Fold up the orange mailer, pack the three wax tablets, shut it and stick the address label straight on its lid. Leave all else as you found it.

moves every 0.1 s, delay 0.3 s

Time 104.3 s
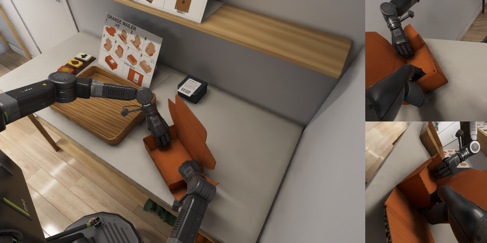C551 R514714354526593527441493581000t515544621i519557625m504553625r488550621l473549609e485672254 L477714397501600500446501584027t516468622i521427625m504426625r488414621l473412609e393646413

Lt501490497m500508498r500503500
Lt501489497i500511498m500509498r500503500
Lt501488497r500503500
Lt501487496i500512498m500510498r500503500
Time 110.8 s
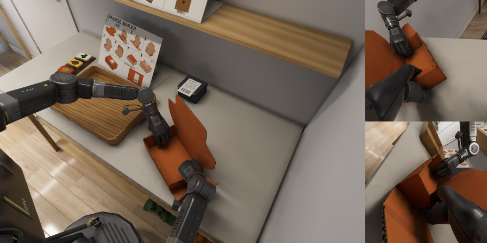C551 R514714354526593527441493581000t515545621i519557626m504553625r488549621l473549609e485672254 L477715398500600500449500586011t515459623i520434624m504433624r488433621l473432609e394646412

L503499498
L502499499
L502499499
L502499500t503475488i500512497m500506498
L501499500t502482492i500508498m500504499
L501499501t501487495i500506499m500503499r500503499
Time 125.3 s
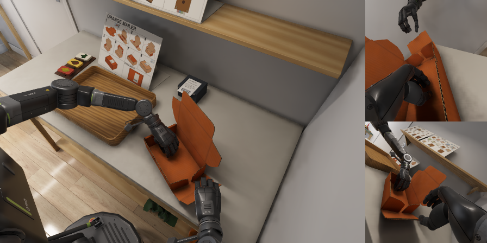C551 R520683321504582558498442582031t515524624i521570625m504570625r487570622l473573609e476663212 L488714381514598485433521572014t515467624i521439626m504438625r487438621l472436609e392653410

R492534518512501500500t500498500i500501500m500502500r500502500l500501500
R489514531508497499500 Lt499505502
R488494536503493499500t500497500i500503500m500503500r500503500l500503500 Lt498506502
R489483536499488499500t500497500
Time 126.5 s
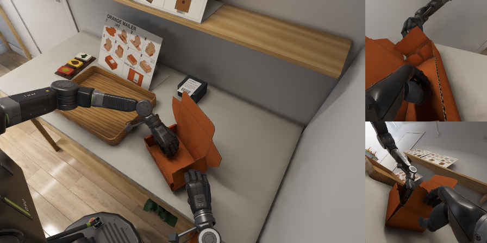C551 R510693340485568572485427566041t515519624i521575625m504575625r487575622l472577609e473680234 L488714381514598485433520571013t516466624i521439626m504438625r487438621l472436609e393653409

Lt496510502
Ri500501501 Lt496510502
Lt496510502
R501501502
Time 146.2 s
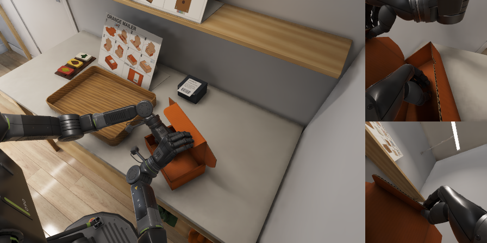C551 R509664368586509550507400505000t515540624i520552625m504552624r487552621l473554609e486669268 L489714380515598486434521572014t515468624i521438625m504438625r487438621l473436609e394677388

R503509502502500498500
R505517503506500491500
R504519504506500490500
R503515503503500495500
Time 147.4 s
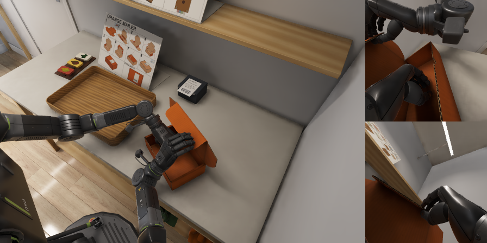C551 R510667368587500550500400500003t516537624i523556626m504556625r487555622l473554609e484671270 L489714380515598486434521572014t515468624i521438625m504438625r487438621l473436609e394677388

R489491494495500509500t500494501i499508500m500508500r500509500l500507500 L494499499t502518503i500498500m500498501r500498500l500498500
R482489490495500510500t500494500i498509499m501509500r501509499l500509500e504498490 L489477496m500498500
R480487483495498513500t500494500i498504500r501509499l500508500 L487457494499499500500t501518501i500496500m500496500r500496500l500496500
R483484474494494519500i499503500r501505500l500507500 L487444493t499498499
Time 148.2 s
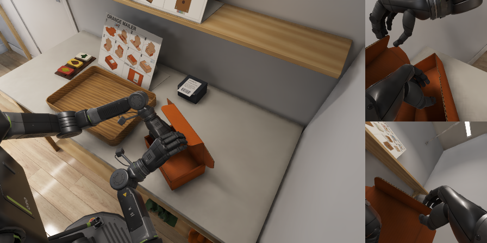C551 R501660359578534553531406515030t515525624i521570625m504571625r488571621l472571609e487669260 L484697379515598485432521570034t517483626i521434625m504434625r487434621l473432609e390676391

R509504462493483522500t500497500i500502500m500502500r500502500l500502500e506455429 L466481541494474502500t500503500i500496500m500495500r500496500l500496500
R512509459493482522500t500498500e497446424 L463484541495473501500
R516516457494482522500t500498500i500502500m500502500r500502500l500502500e487442425 L460487539497472501500t500504500i500497500m500497500r500497500l500497500e458506503
R521521456494482522500 L458489537500471501500t500502500l500498500e458506500
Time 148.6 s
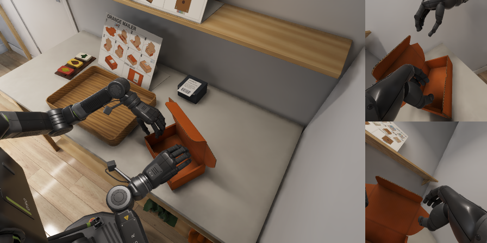C551 R501660344551562560556423531037t515521624i521573625m504573625r488573622l473576609e492659238 L473685389518597482412524541033t515477624i521429625m504429625r487429621l473427609e379678396

R518517465496486517500 L458492534502472501500t500503500i500497500m500498500r500497500l500497500e458505498
R511507482498493509500 L456493534502473501500e458503496
L455494533502473501500t500503500i500497500m500497500r500497500l500497500e461502493
L454496533503473501500e463503490
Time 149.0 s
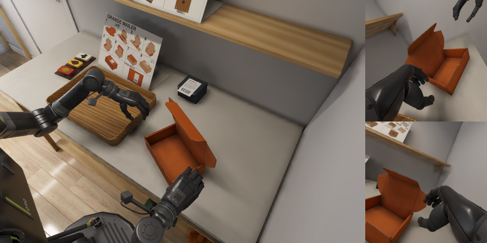C551 R507668327513578562566446553041t515519624i521575625m504575625r488575622l473578609e489636209 L456679406524596488403524501040t515480624i521426625m504426625r487425621l473424609e361680397

L454498531503473501500t500502500i500498500m500498500r500498500l500498500e467503487
R500500500 L453499529502473501500e470503485
L452499526501473502500t500502500i500498500m500498500r500498500l500498500e474503484
L451501525501474503500
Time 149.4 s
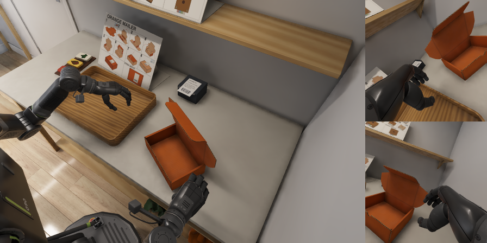C551 R508668325507579561566450556042t515519624i521575625m504576625r488576622l473578609e486631203 L437677420526597501410524464046t515483624i521423625m504423625r487422621l473420609e344681394

L450501525500474503500t500502500i500498500m500498500r500498500l500498500
L450502523500475503500
L449502521500475503500t500502500i500498500m500498500r500498500l500498500
L447502519500475503500
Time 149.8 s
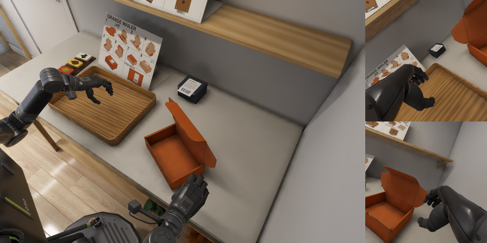C551 R508668324508579561566450556042t515519624i521575625m504576625r488576622l473578609e486631203 L417677431521597512430524433049t515485624i521421625m504421625r487420621l473418609e332683387

L447502517500475503500t500502500i500498500m500498500r500498500l500498500
L447503516499475503500
L448503514499476503500t500502500i500498500m500498500r500498500l500499500
L449504513500477503500l500499500
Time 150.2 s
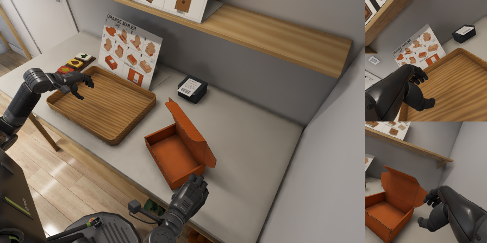C551 R508668324508579561566450556042t515519624i521575625m504576625r488576622l473578609e486631203 L395677439513597518457523412053t515487624i521419625m504419625r487418621l473416609e325684380

L461504509500483503500
L478503505499490502500
L492502502499496501500
hold
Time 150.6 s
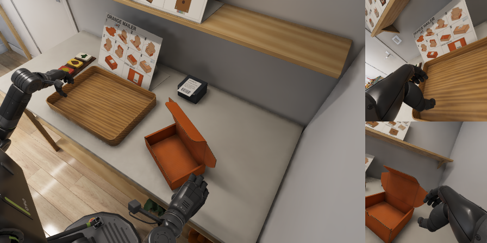C551 R508668324508579561566450556042t515519624i521575625m504576625r488576622l473578609e486631204 L373677445504598522488522403057t515489624i521417625m504417625r487417621l473415609e320685374

hold
hold
hold
hold
R502500501 L502501501
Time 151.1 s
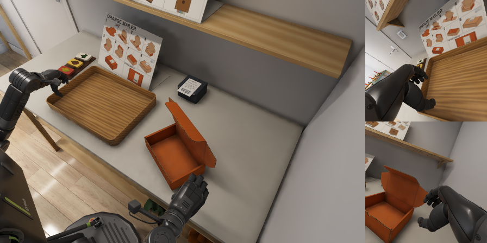C551 R508668324508579561566450556042t515519624i521575625m504576625r488576622l473578609e486631204 L369678446502598521493521402057t515489624i521417625m504417625r487416621l473414609e320685372

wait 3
B500501499
B497505493
B491512481
B485522467
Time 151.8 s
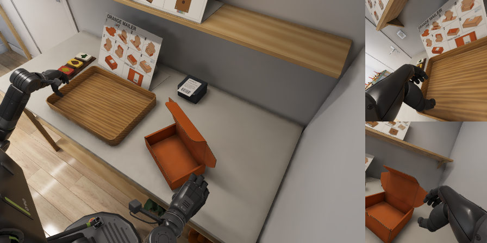C551 R508668324508579561566450556042t515519624i521575625m504576625r488576622l473578609e486631204 L369678446502598521493521402057t515489624i521417625m504417625r487416621l473414609e320685372

B480531454
B476539444
B472546434
B470550428
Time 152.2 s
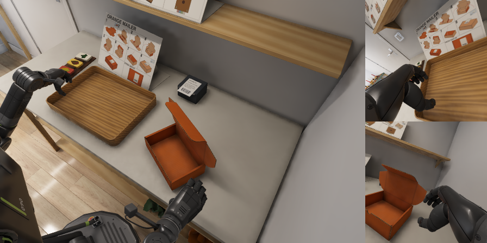C551 R505669320511579561569450552042t515519624i521575625m504576625r488576622l473578609e476631201 L373678448502598521488521403057t515489624i521417625m504417625r487416621l473414609e318685377

B469552424
B468554422
B468553423
B470549429
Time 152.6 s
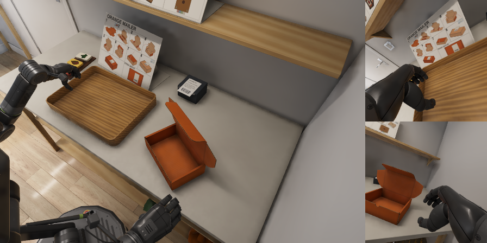C551 R487668307522579558577450539042t515519624i521575625m504576625r488576622l473578609e437631195 L380678457507598520471521407057t515489624i521417625m504417625r487416621l473414609e315685397

B473545435
B477539444
B481530456
B486521469
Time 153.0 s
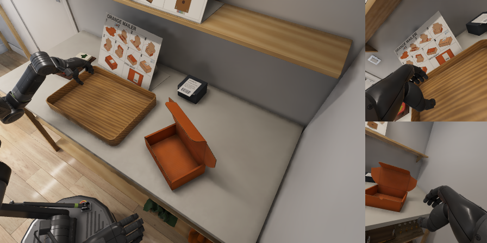C551 R463668296534578552584450521042t515519624i521575625m504576625r488576622l473578609e390631197 L392678466511598518451521415057t515489624i521417625m504417625r487416621l473414609e315685421

B492511482
hold
hold
hold
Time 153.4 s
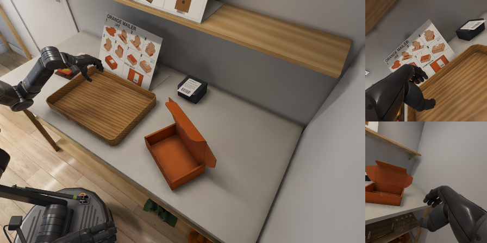C551 R448668292541579546586450509042t515519624i521575625m504576625r488576622l473578609e362632204 L401679470513598516440521423057t515489624i521417625m504417625r487416621l473414609e319685436

hold
hold
hold
hold
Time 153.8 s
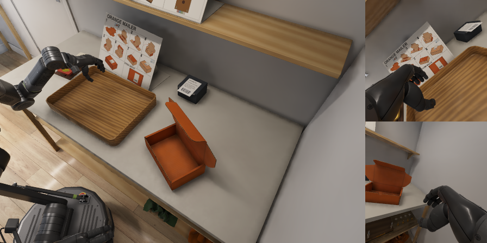C551 R447669290541579546586450508042t515519624i521575625m504576625r488576622l473578609e359631204 L402678469513598516439521424057t515489624i521417625m504417625r487416621l473414609e319685437

hold
L492504521499498501500t500501500
L483508543497496502500i500499500m500499500r500499500l500499500
L478511554496496503500t500501500
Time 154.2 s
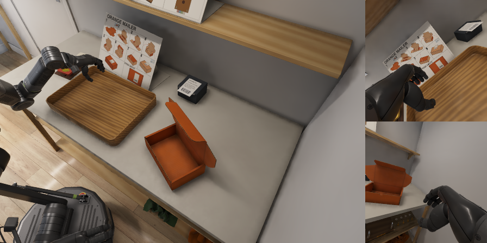C551 R446668291541579546586450508042t515519624i521575625m504576625r488576622l473578609e359631204 L401678470513598516439521424057t515489624i521417625m504417625r487416621l473414609e319685437

L478510554496496503500t500502500i500499500r500499500l500499500
L477510554497495503500i500499500r500499500
L476510553497495503500i500499500m500499500r500499500l500499500
L476510550497495503500i500499500
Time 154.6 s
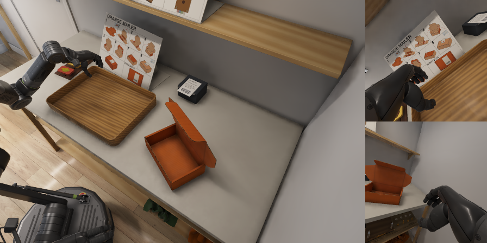C551 R447668291541579546586450508042t515519624i521575625m504576625r488576622l473578609e359631204 L396681483510599513441516421058t515490624i521416625m504416625r487416621l473413609e316684438

L475509550497495503500i500499500m500499500r500499500
L475509548497495502500
L476509545498496502500
L476509543499497502500e497487513
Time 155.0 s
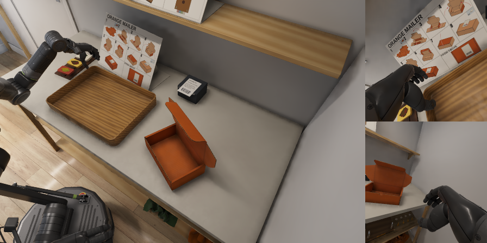C551 R446668291541579546586450508042t515519624i521575625m504576625r488576622l473578609e359631204 L385686505505600508446509416061t515491624i521415625m504416625r487415621l473412609e314680443

L476508540500497501500
L476508538499497501500
L475508537499497501500
L474508537499497501500
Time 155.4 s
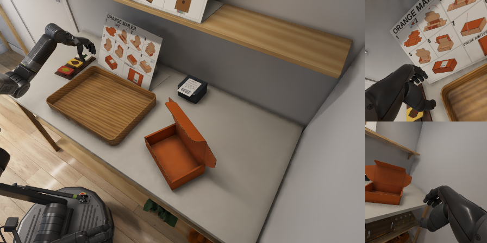C551 R446668291541579546586450508042t515519624i521575625m504576625r488576622l473578609e359631204 L374690525502600503451504413061t515491624i521415625m504415625r487414621l473412609e314675449

L473508536499497501500
L474507534500498502500
L476506530500498502500
L484503519
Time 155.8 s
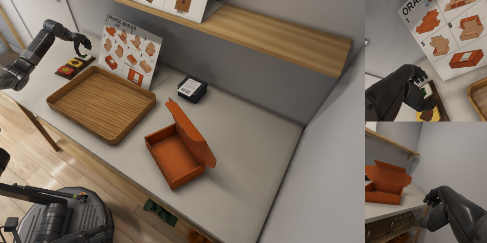C551 R446668291541579546586450508042t515519624i521575625m504576625r488576622l473578609e359631204 L363694541502600501454502411061t515491624i521415625m504415625r487414621l473412609e315669454

L493501509
hold
hold
L501498499
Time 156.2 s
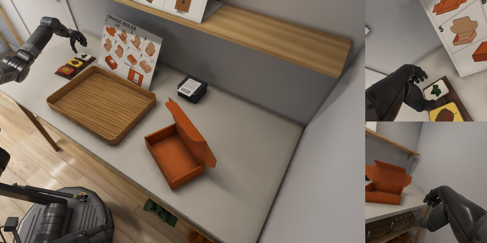C551 R446668291541579546586450508042t515519624i521575625m504576625r488576622l473578609e359631204 L353697553500600499457500410061t515491624i521415625m504415625r487414621l473412609e317662460

hold
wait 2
L501498498
L501497498
hold
